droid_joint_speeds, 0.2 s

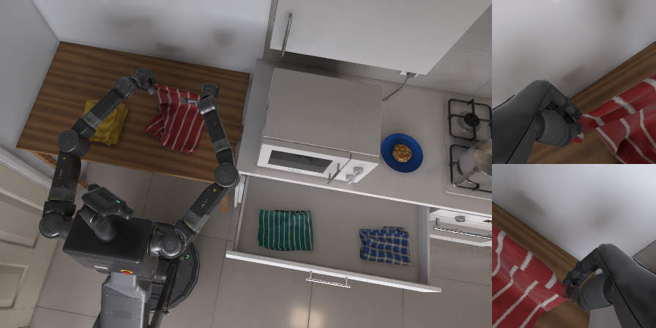R joints 113 34 -97 62 81 -50 33, 751 -221 977, 19 12 -97, 98 5 20, 0, tips 12 38 124, 24 49 125, 5 55 126, -10 43 56, -22 42 51. L joints 105 8 -79 44 63 -58 37, 775 40 978, 18 -12 -97, -98 8 -20, 0, tips 14 -38 124, 21 -53 126, 3 -52 126, -13 -47 122, -28 -49 109. Torso joints 180. Base. Camera -76 -457 2441, 34 0 -94, 14 -99 5

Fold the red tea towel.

[0.07, -0.01, 0.00, -0.01, 0.26, -0.32, -0.13, 1.00, 0.000, 0.000, 0.000, 0.000, 0.000, 0.000, 0.000, 0.000, 0.000, 0.000, 0.000, 0.000, 0.000, 0.000, 0.000, 0.04, -0.02, 0.09, -0.06, 0.22, -0.31, -0.17, 1.00, 0.000, 0.000, 0.000, 0.000, 0.000, 0.000, 0.000, 0.000, 0.000, 0.000, 0.000, 0.000, 0.000, 0.000, 0.000, 0.000, 0.000, 0.000, 0.00]
